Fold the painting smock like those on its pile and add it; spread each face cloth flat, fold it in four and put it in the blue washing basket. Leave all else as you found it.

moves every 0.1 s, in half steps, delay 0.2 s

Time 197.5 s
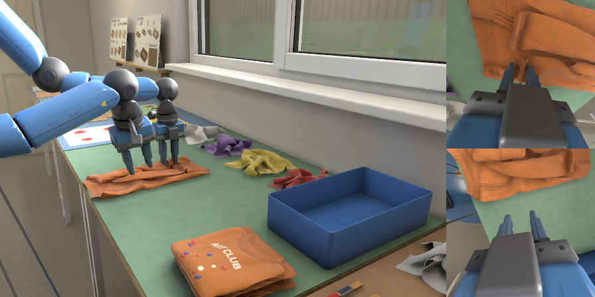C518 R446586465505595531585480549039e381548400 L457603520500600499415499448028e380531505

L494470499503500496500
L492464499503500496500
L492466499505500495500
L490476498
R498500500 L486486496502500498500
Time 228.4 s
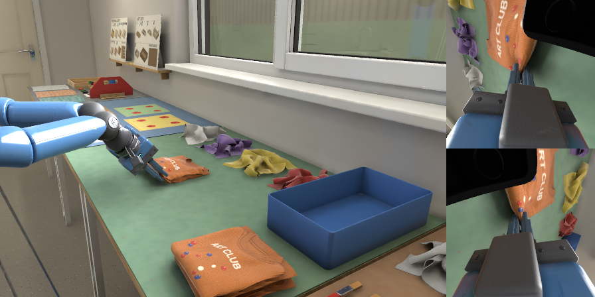C518 R457602491555575536564434539008e384548401 L441602517556576533436565460008e328548494

R511460508503500494500 L511458508505500493500
R511456506503500492500 L511456508505498493500
R511454506503502492500 L511456506505500493500
R511456506505502493500 L511456506503500492500
R509456505505500495500 L509456505503500494500
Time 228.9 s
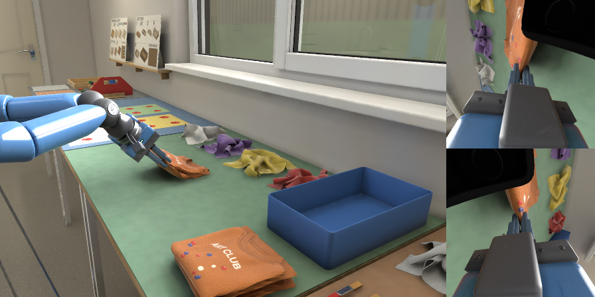C518 R459593493558572538561430537008e384548402 L443593519560571536440570462008e328548494

R507458505503500494500 L509458505505500495500
R507460505503500492500 L507460505505500495500
R506460503503500494500 L506458503503500494500
R504456503503500494500 L504456503503500492500
R506452503505500493500 L504454503505500493500
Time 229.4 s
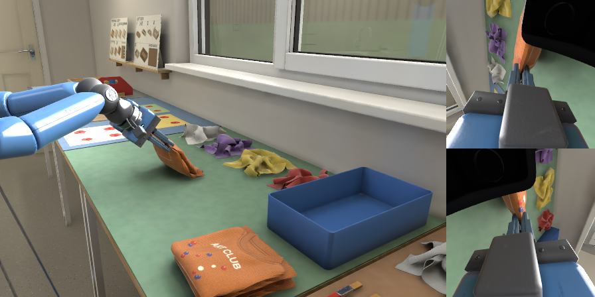C518 R462580494563566540557425534008e385548402 L446580521564566538444575465008e329548494

R506450503505500493500 L504452503505500493500
R506450503503500492500 L506450503505498493500
R506450503503500492500 L506448503505498493500
R504450503505500495500 L506450503503500494500
R504452503505500495500 L504452503503500494500
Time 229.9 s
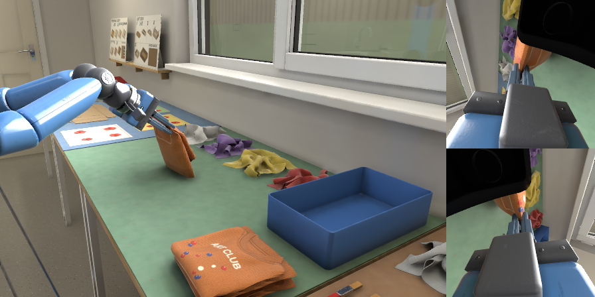C518 R463567495567561542552421532008e385548402 L447567521568561541449580467008e329548494

R504454503503500492500 L504454503503500492500
R504458503503500494500 L504458503505500493500
R502462502505500495500 L504462503505500495500
R502468500 L502466502503500496500
R502474500503502496500 L502474502503500496500
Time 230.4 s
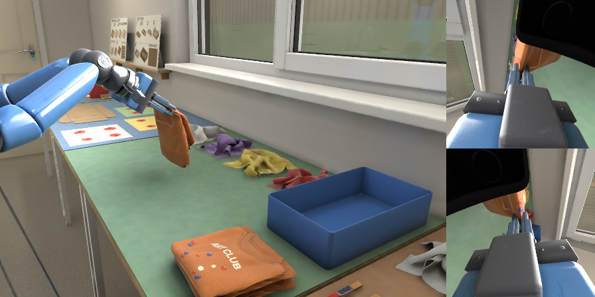C518 R464554496570556545548417529008e386548404 L448554522571555543453583470008e331548494

R502482500 L502482500
R502488502500500498500 L500488500
L500494500
R500498500
hold
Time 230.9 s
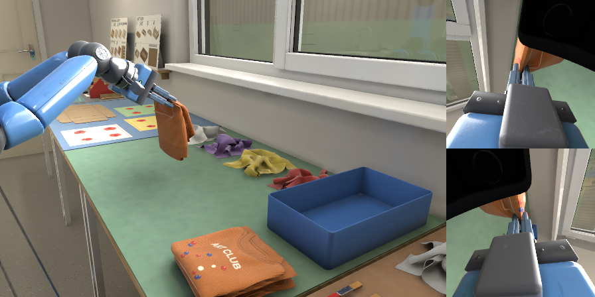C518 R465549496571554545546416527008e387548405 L449549523573553543455584471008e332548494

hold
hold
hold
R498500498
hold
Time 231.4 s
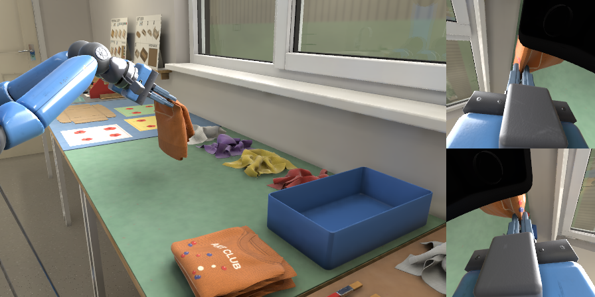C518 R465549496571554545546416528008e387548406 L449549523572554543455584471008e332548494

hold
hold
hold
hold
hold
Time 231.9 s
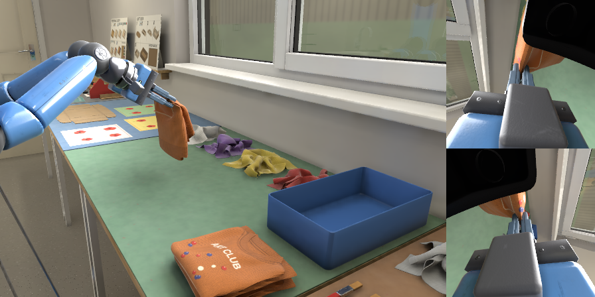C518 R465549496571554545546416528008e386548405 L449549523572554543455584471008e332548494

hold
hold
hold
hold
hold
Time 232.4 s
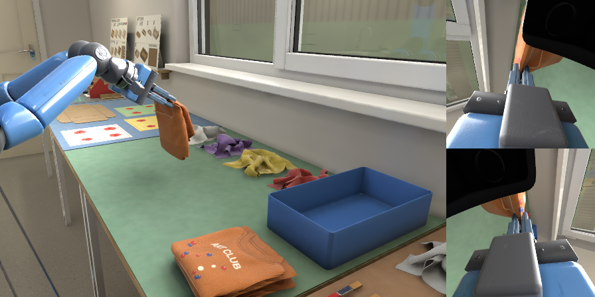C518 R465549496571554545546416528008e386548405 L449549523572554543455584471008e332548494

hold
hold
hold
B500499500
B500495500
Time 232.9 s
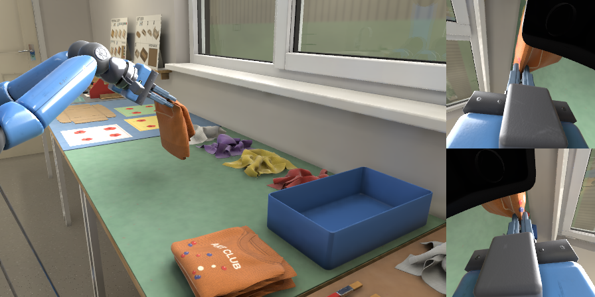C518 R465549496571554545546416528008e386548405 L449549523572554543455584471008e332548494

B500487500
B500478500
B500470500
B500463500
B500457499
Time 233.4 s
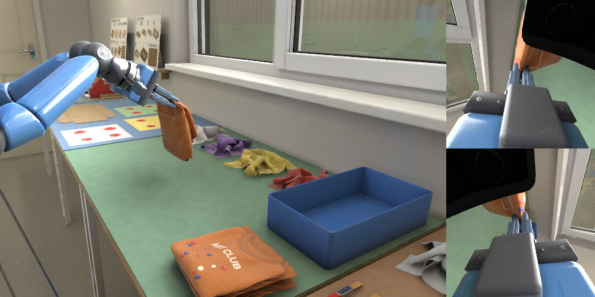C518 R468549491571554545546416528008e389548401 L452549518573554543455584471008e335548490

B500452499
B500448500
B500445500
L500498498 B500444500
B500443500
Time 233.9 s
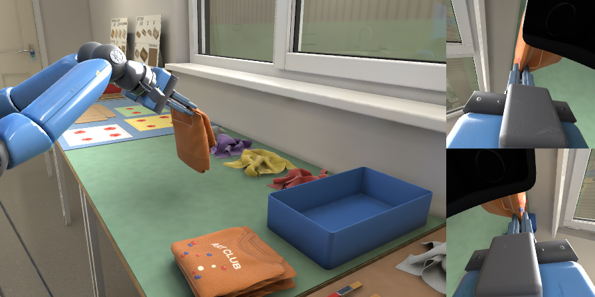C518 R482549468571554545546416528008e402548380 L466549495573554543455584471008e348548469

B500442500
B500444499
B500447499
B500451500
B500455500
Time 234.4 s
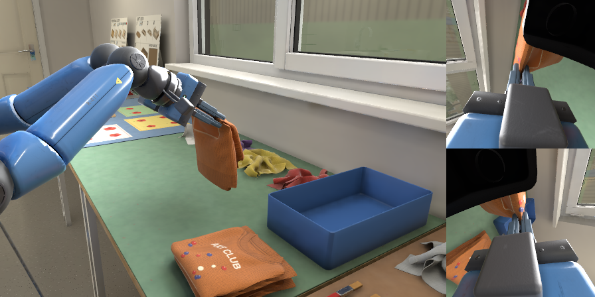C518 R499549440571554545547416527008e419548353 L483549467573554543455584471008e365548442

B500461500
B500468500
B500476500
B500483500
B500491500
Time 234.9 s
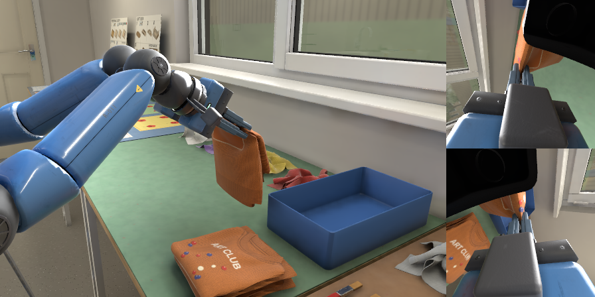C518 R511549421571554545547416527008e431548333 L495549448572554543455584472008e377548422

hold
hold
hold
hold
hold
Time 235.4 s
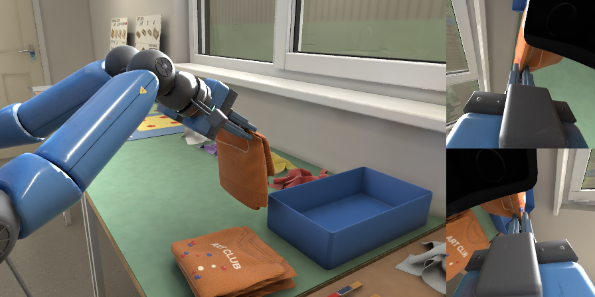C518 R512549419571554545546416527008e434548329 L496549446573554543455584471008e380548418

hold
hold
hold
hold
hold
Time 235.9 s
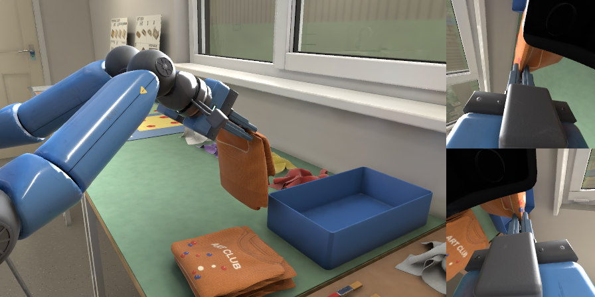C518 R512549419571554545547416527008e434548329 L496549445573554543455584471008e380548418

hold
hold
hold
hold
hold
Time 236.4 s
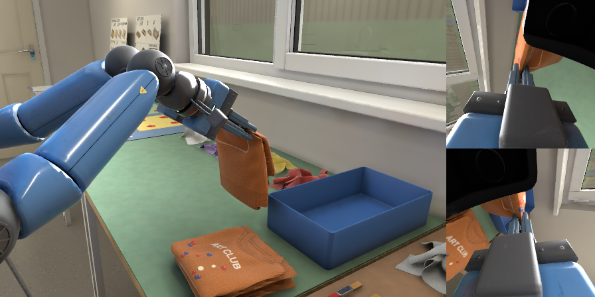C518 R512549419571554545547416527008e434548329 L496549446573554543455584471008e380548418

B500496500
B498488500
B497477500
B495466500
B494458500
B493454500
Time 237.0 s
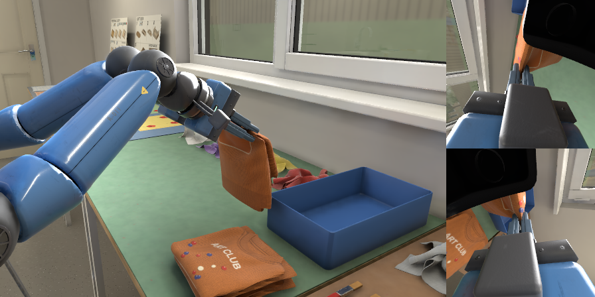C518 R514549416571554544546416528008e436548324 L498549442573554543455584471008e382548413

B494455500
B494459500
B495467500
B497476500
B499488500
